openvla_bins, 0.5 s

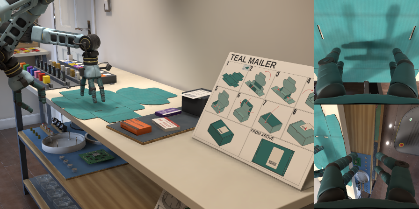R -448 -3 1447, 37 80 48, -76 56 -34, 39, tips 19 -28 131, 19 28 131, -19 28 131, -19 -28 131. L -269 -36 1637, 0 96 28, 54 23 -81, 112, tips 19 66 131, 19 -66 131, -19 -66 131, -19 66 131. Base. Camera 1275, -1 -96 -28

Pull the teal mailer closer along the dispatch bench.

128 128 128 128 128 128 91 128 128 128 128 128 128 128 128 128 128 128 128 117 150 127 128 128 128 255 128 128 128 128 128 128 128 128 128 128 128 128 128 128 128
